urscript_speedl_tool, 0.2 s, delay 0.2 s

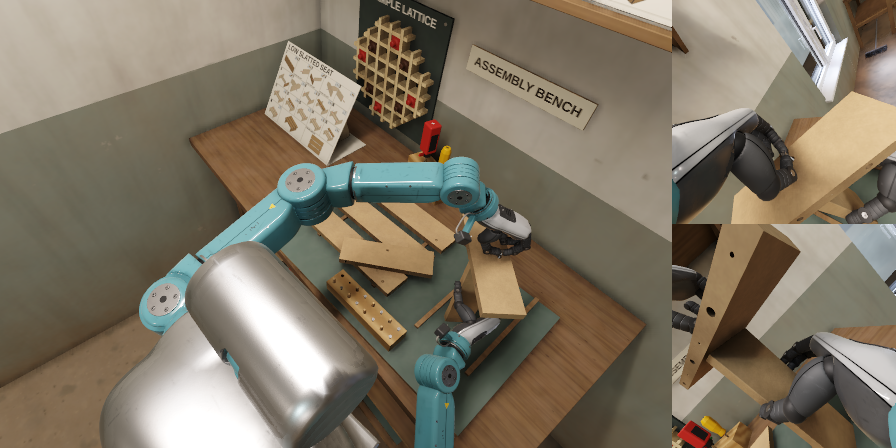R 316 776 461, 6 0 100, 100 0 -6, 59, tips 15 9 124, 24 83 125, 7 83 125. L 339 659 471, 11 99 -1, -99 11 6, 0, tips 17 -37 107, 19 -53 108, 6 -44 68. Base. Camera 959, 0 77 64, 100 0 0

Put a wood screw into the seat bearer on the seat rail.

speedl(in_tool([0.000, 0.000, 0.000, 0.00, 0.00, 0.00]), a=5) # right
rq_move(137) # right
set_thumb([0.000, 0.000, 0.000]) # right
set_index([0.000, 0.000, 0.000]) # right
set_middle([0.000, 0.000, 0.000]) # right
speedl(in_tool([0.000, 0.000, 0.000, 0.00, 0.00, 0.00]), a=5) # left
rq_move(237) # left
set_thumb([-0.003, 0.022, 0.005]) # left
set_index([-0.005, -0.033, -0.001]) # left
set_middle([0.000, 0.000, 0.009]) # left
set_base([0.000, 0.000, 0.00])
